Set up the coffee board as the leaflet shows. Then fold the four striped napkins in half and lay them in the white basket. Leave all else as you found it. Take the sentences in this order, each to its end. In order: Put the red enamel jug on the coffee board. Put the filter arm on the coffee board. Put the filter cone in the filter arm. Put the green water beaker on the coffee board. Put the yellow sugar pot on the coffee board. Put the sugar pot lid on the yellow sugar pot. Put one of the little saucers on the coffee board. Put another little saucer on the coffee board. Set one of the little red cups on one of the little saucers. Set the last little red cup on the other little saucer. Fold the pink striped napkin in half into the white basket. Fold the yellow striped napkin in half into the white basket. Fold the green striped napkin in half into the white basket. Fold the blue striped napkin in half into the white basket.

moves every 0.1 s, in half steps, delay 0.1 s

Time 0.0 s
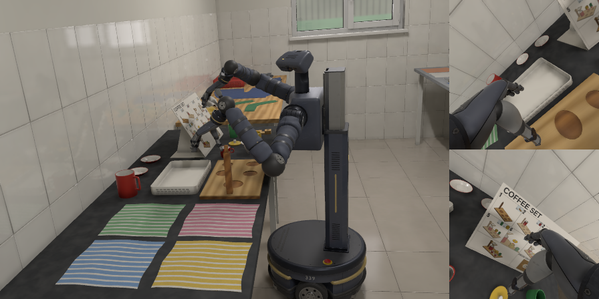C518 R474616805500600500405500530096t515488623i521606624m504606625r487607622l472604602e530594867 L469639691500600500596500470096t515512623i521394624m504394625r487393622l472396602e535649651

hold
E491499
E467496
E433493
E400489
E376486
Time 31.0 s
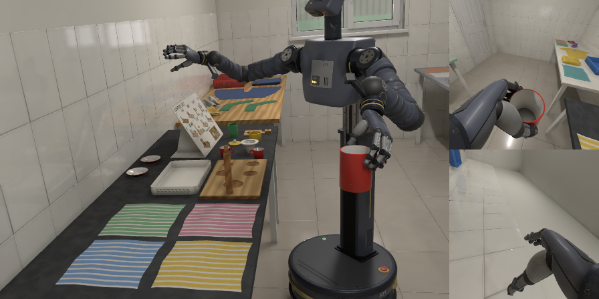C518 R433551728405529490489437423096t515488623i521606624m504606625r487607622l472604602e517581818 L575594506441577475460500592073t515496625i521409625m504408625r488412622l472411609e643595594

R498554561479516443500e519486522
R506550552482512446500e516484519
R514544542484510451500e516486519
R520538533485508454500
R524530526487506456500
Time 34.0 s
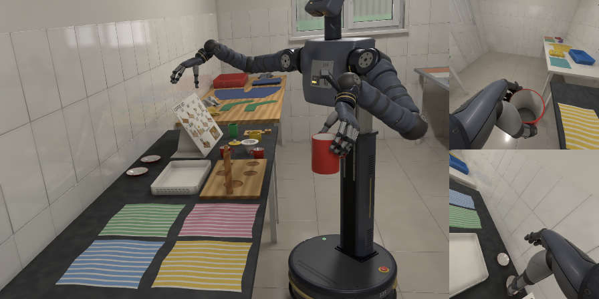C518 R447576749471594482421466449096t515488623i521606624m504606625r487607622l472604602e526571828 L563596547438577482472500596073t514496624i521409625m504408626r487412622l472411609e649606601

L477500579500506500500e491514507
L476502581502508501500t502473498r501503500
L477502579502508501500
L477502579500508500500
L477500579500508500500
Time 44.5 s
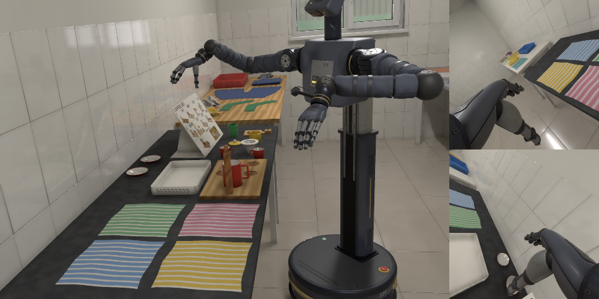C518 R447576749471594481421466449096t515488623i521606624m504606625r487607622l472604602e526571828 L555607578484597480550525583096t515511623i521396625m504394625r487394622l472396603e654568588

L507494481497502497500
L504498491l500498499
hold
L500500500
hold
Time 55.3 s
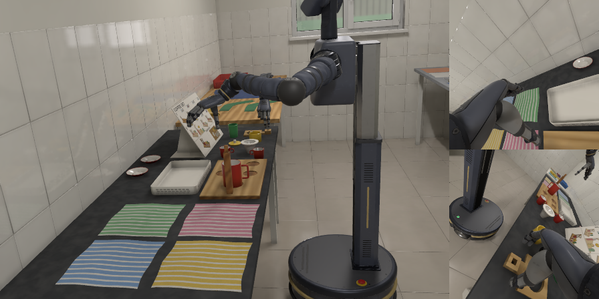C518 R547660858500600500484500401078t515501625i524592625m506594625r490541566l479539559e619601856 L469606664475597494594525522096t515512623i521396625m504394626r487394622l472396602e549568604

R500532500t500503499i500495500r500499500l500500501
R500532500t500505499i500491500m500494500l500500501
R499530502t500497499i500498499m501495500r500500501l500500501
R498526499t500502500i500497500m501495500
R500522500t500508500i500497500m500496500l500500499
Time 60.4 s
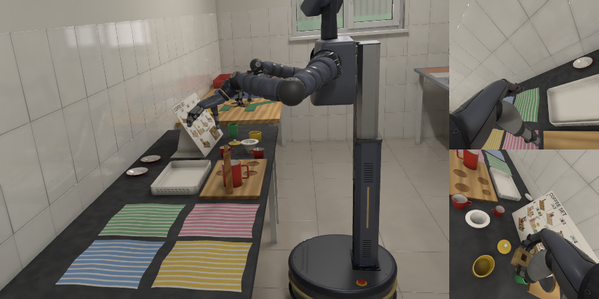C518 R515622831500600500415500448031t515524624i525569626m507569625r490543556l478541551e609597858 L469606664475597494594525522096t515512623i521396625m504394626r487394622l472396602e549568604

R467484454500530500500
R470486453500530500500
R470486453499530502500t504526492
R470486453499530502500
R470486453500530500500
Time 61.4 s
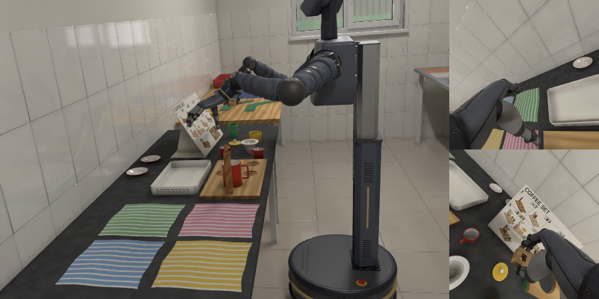C518 R497614806500600500400500503031t516524624i525569626m507569625r490543556l478541551e580606843 L469606664475597494594525522096t515512623i521396625m504394626r487394622l472396602e549568604

R469486451500530500500
R469486451500530500500
R469486451500530500500
R470486449502530501500
R470488449502530501500
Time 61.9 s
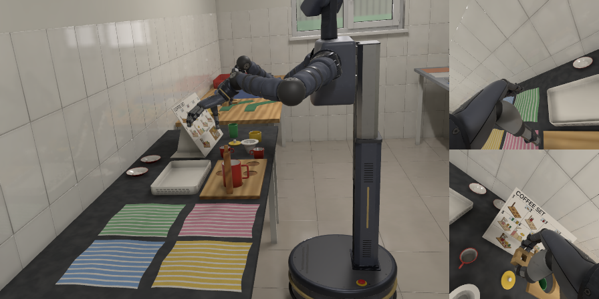C518 R490611794500600500404500528031t516524624i525569626m507569625r490543556l478541551e567606833 L469606664475597494594525522096t515512623i521396625m504394626r487394622l472396602e549568604

R470488447500530500500
R470488447500530500500
R470488447500528500500
R470490445500528500500e453474443
R470490443500530500500e452452458
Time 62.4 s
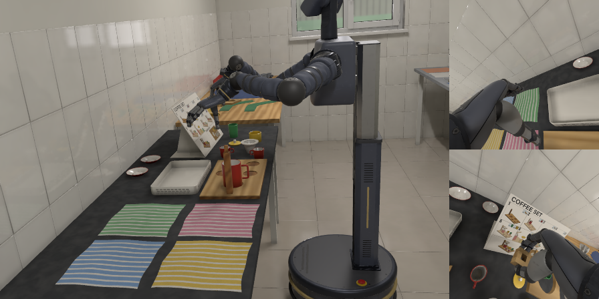C518 R481608780500600500415500553031t516524624i525569626m507569625r490543556l478541551e552604816 L469606664475597494594525522096t515512623i521396625m504394626r487394622l472396602e549568604

R470490445500530500500e450426475
R470490447500528500500e453416479
R472490453500526500500e459422470
R476490454500524500500e466436461
R479490461499522502500e473450460
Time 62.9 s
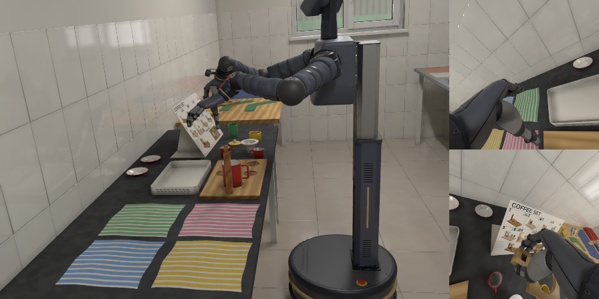C518 R474606766500600500432500573031t516524624i525569626m507569625r490543556l478541551e540586807 L469606664475597494594526522096t515512623i521396625m504394626r487394622l472396602e549568604

R483492467499518502500e481466462
R488494479500512500500e487474471
R493498487500508500500e494480486
R498498495
hold
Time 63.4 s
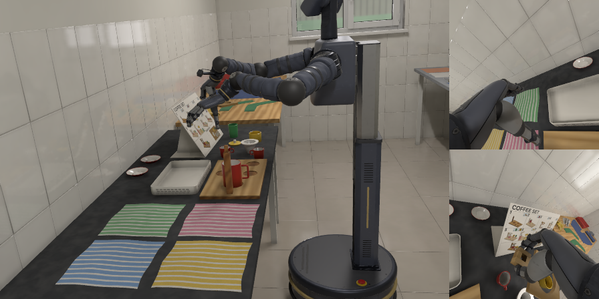C518 R470605759500600500442500581031t516524624i525569626m507569625r490543556l478541551e535577799 L469606664475597494594525522096t515512623i521396625m504394626r487394622l472396602e549568604

hold
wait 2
B500500506
B500500516
B500500529
R500500496 L502500496 B500500540
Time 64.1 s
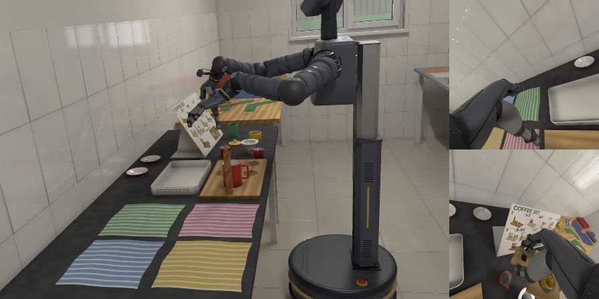C518 R469604755500600500439500579031t516524624i525569626m507569625r490543556l478541551e532576795 L471606660475597493594525525096t515512623i521396625m504394626r487394622l472396602e554568601

L503500495 B500500550
R500500496 L503500495 B500500559
B500500566
R501498498 B500500572
B500500576
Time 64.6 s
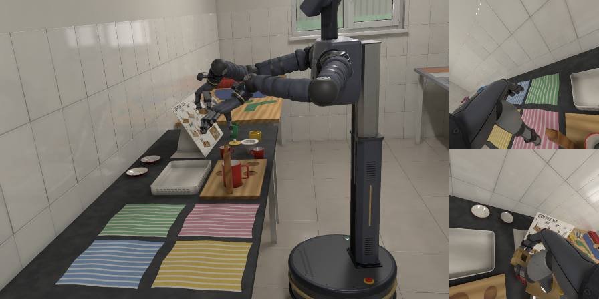C518 R466605726500600500426500567031t516524624i525569626m507569625r490543556l478541551e521576779 L485606633477597489588525541096t515512623i521396625m504394626r487394622l472396602e577568591

L501500499 B500500579
B500500580
B500500579
L501498502 B500500577
B500500572
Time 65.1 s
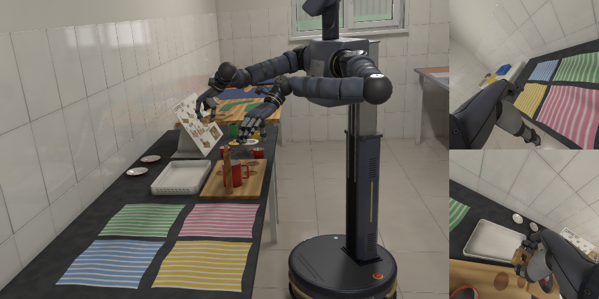C518 R472605682500600500410500543031t516524624i525569626m507569625r490543556l478541551e510576748 L517606598481597483572525564096t515512623i521396625m504394626r487394622l472396602e617568584

B500500566
Rt502526492 B500500558
B500500549
L497498503 B500500538
B500500527
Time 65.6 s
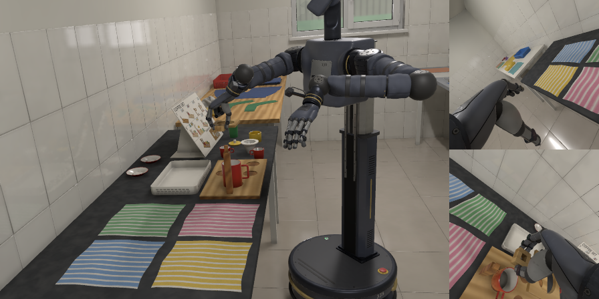C518 R487604648500600500402500521031t515524624i525569626m507569625r490543556l478541551e508576722 L550606577485597479555525579096t515512623i521396625m504394626r487394622l472396602e650568587

R498500505 B500500516
L494500502
hold
hold
hold
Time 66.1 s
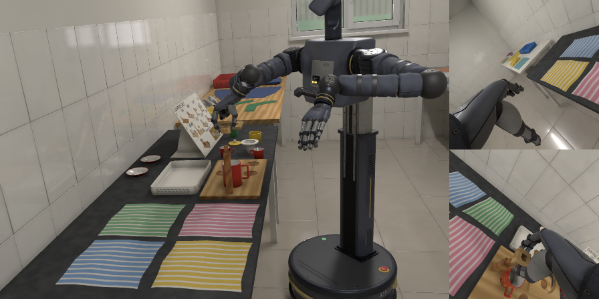C518 R491605642500600500401500516031t515524624i525569626m507569625r490543556l478541551e508576716 L557606574486597478551525582096t515512623i521396625m504394626r487394622l472396602e656568589

hold
hold
E514499
E541496
E576493
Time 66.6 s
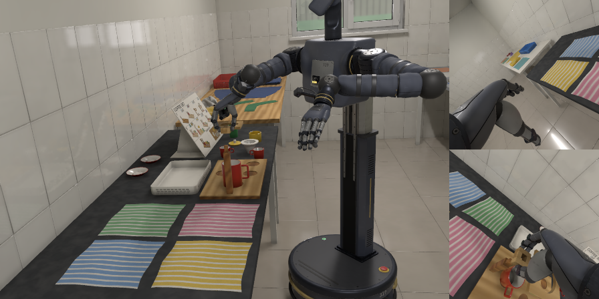C518 R491605642500600500401500516031t515524624i525569626m507569625r490543556l478541551e508576716 L557606574486597478551525582096t515512623i521396625m504394626r487394622l472396602e656568589

E606491
E625489
E627489
E612490
E582493
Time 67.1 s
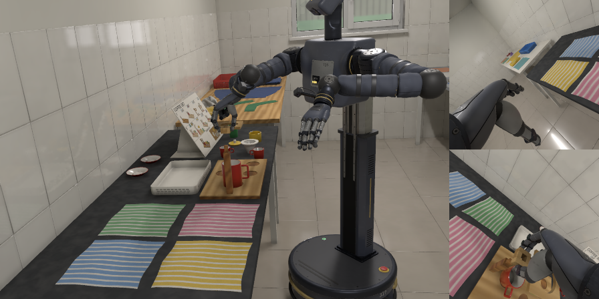C518 R491605642500600500401500516031t515524624i525569626m507569625r490543556l478541551e508576716 L557606574486597478551525582096t515512623i521396625m504394626r487394622l472396602e656568589

hold
hold
hold
hold
hold
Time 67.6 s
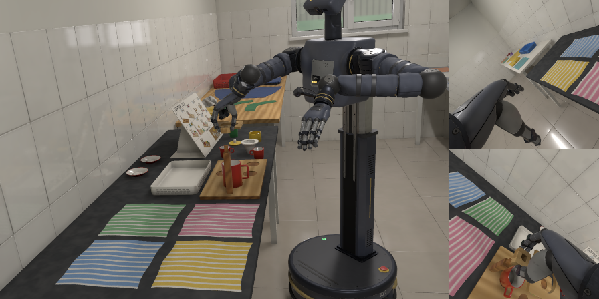C518 R491605642500600500401500516031t515524624i525569626m507569625r490543556l478541551e508576716 L557606574487597478551525582096t515512623i521396625m504394626r487394622l472396602e656568589

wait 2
R500504500
R500508500e497494501
R499518502502500501500e496494503
R496522503502502501500e496494503
R497530501503502499500e498494499
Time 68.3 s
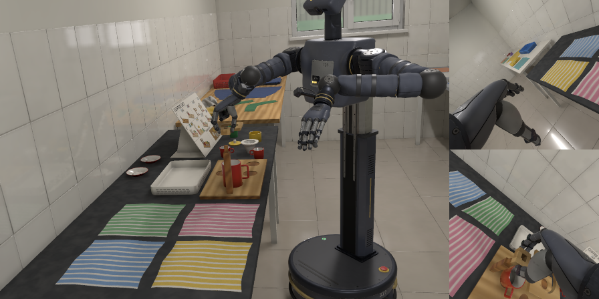C518 R491606642499600500401499516031t515524624i525569626m507569625r490543556l478541551e508576716 L557606574487597478551525582096t515512623i521396625m504394626r487394622l472396602e656568589

R497530501e497494501
R498530499502502501500e499496502
R499526502502502501500e499498502
R500520500e499494497
R499512502502500501500e498492499
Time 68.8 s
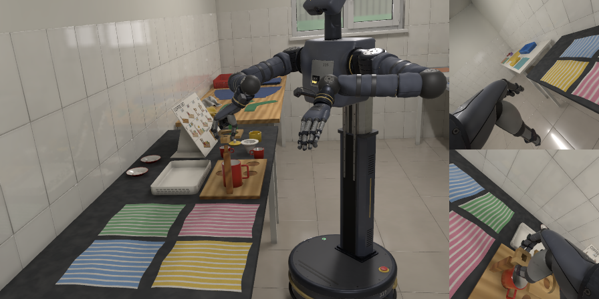C518 R490614642499600502402499518031t515524624i525569626m507569625r490543556l478541551e507575717 L557606574486597478551525582096t515512623i521396625m504394626r487394622l472396602e656568589

hold
R500500500
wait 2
R500500500
R500502500
R500504500
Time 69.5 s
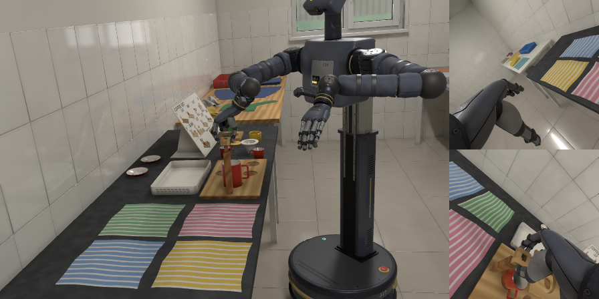C518 R490616642499600503402498518031t515524624i525569626m507569625r490543556l478541551e507574717 L557606574487597478551525582096t515512623i521396625m504394626r487394622l472396602e656568589

R500504500
R502506501
R502506501
R499508502
R499508502
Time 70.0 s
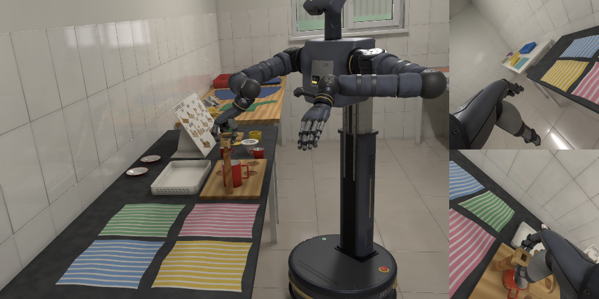C518 R490617642499600503402498518030t515524624i525569626m507569625r490543556l478541551e507575717 L557606574486597478551525582096t515512623i521396625m504394626r487394622l472396602e656568589

R500508500
R501506498
R503504499
R502502501
hold
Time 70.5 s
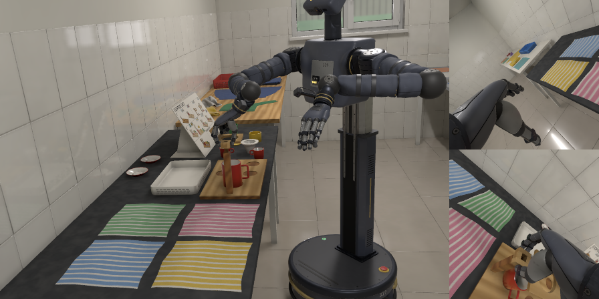C518 R490619642499600503402498518030t515524624i525569626m507569625r490543556l478541551e508576717 L557606574487597478551525582096t515512623i521396625m504394626r487394622l472396602e656568589

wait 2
R502500501
R502502501
R502506501
R503510499
R501512498t504527492
R501512498
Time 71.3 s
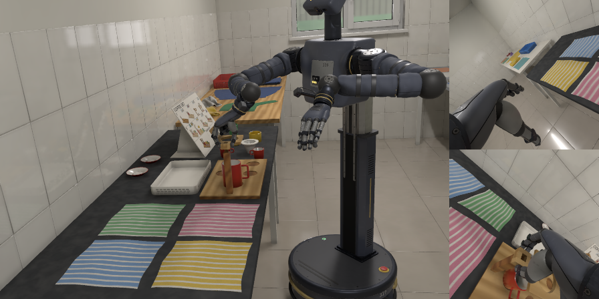C518 R490621642499600503402498518030t515524624i525569626m507569625r490543556l478541551e508576717 L557606574487597478551525582096t515512623i521396625m504394626r487394622l472396602e656568589

R502514501
R502514501
R502514501
R503510499
R503506499
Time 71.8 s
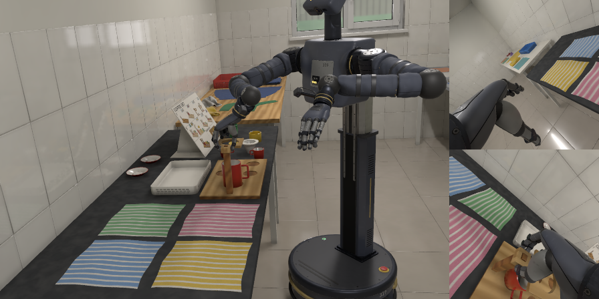C518 R490624642499600503402498517030t515524624i525569626m507569625r490543556l478541551e508578717 L557606574487597478551525582096t515512623i521396625m504394626r487394622l472396602e656568589

R503506499
hold
Rt503527491i497484495m499486495
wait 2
Rt502514497i499492498m500493498
Rt501500500i501500500m500499500
Rt500498500i500501500m500501500
R500506500t500497500i500502500m500502500
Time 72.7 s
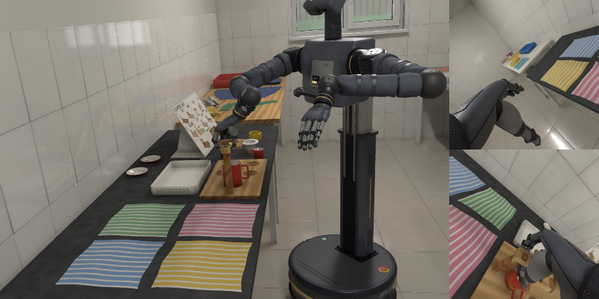C518 R490625642499600503402498518033t515523624i524571626m507571626r490543556l478541551e508579717 L557606574486597478551526582096t515512623i521396625m504394626r487394622l472396602e656568589

Rt500497500i500503500m500503500
Rt500493500i500508500m500507500r500499502l500499501
Rt500488500i500512500m500512500r500500504l501497503
Rr500499504l501498505
Rr500497504
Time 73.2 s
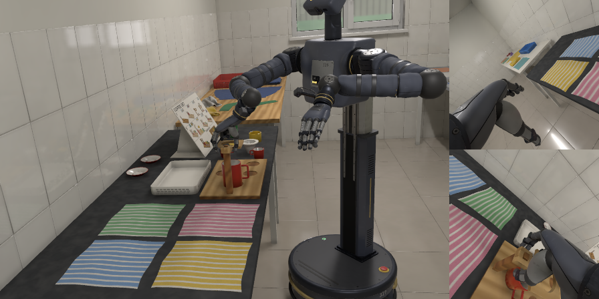C518 R490625642499600503402498517054t515513624i524582626m507582626r490543559l479539553e508579717 L557606574486597478551525582096t515512623i521396625m504394626r487394622l472396602e656568589

Rr500498504l500500502
Ri499500500r500499505l500500502
Rm499500500
Rl500500502
hold
Rl500500502
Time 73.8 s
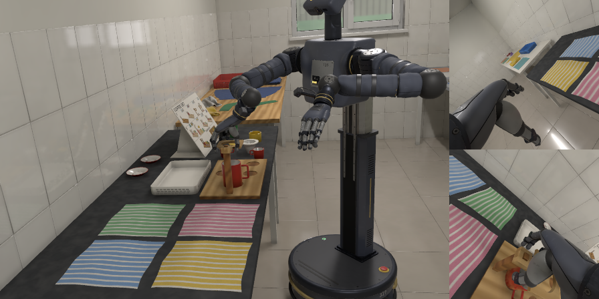C518 R490625642499600503402498518061t515509624i523584626m506585626r490540566l478539558e508579717 L557606574486597478551525582096t515512623i521396625m504394626r487394622l472396602e656568589

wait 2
R500492500
R500484500
R502470501
R501460503e494474499
R499452506e489460503
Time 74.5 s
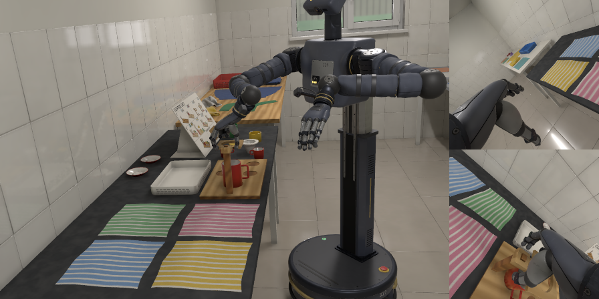C518 R490622642499600503402498518061t515509624i523584626m506585626r490540566l478539560e508577717 L557606574487597478551525582096t515512623i521396625m504394626r487394622l472396602e656568589

R498450512500498500500t500498500i500502500m500502500e483454514
R494460528500492500500e473452533
R488474548501488498500t500496500i500504500m500504500e465460552
R484490567499486497500e461484572
R481500576499482497500t500496500i500504500m500504500e461502588
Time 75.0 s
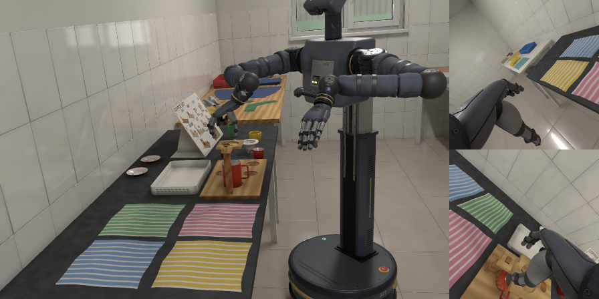C518 R488611649499600503401498511067t515506624i523587626m506588626r490540566l478539560e500566728 L557606574486597478551525582096t515512623i521396625m504394626r487394622l472396602e656568589

R481504581498482499500e465502593
R481506581500482500500t500496500i500504500m500504500
R482506579501482498500t500496500
R483506577501480498500t500496500i500504500m500504500
R482506579498480499500t500497500i500503500m500503500
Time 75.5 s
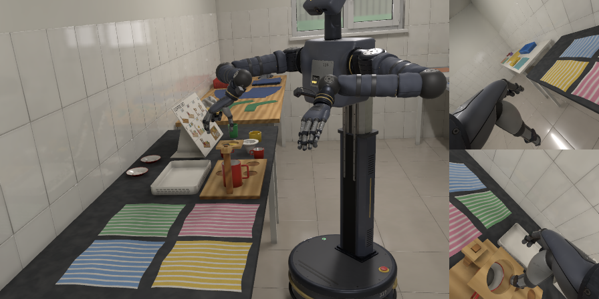C518 R483612670499600502400499494077t515501624i523593626m506593626r490540566l478539560e493567753 L557606574486597479551525582096t515512623i521396625m504394626r487394622l472396602e656568589

R481506581498482499500t500496500i500505500m500504500
R481504581501482498500m500503500e503492599
R482504579501482498500t500496500i500504500m500504500
R483504577500482500500t500497500m500504500
R483506577498482499500t500496500i500504500m500505500
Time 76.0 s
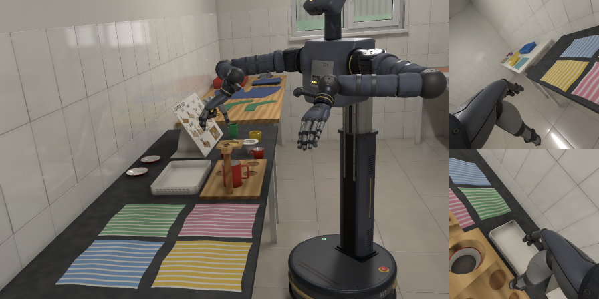C518 R478614692499600501403500477090t515495624i524600626m506599626r490540566l478539560e494567780 L557606574486597478551525582096t515512623i521396625m504394626r487394622l472396602e656568589

R484506580498482499500
R486508579501480498500t501496499i500503499m500504500
R493508576500480500500i500503499
R498510574498482499500t500497499i500504499m500503500
R506512572498482499500
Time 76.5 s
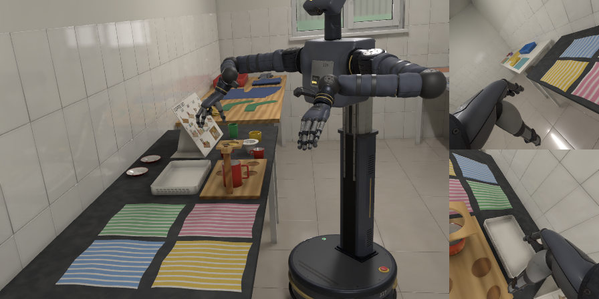C518 R475615710499600500408500462096t515490624i524602625m506604626r490540566l478539560e502566801 L557606574486597478551525582096t515512623i521396625m504394626r487394622l472396602e656568589

R514512571500480500500
R521516571500480500500i500501500
R526518569501480498500
R533520566501480498500
R541520563500480500500
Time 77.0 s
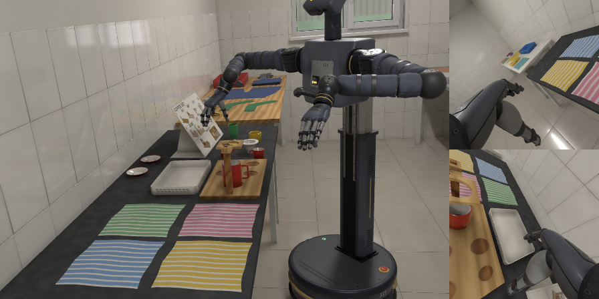C518 R480620731500600500417500444096t515488623i524605625m506606626r490540566l478539560e521562825 L557606574486597478551525582096t515512623i521396625m504394626r487394622l472396602e656568589

R545522563500480500500
R545522563500480500500
R546522562499480497500
R546522562499480497500e579478539
R546522562500480500500
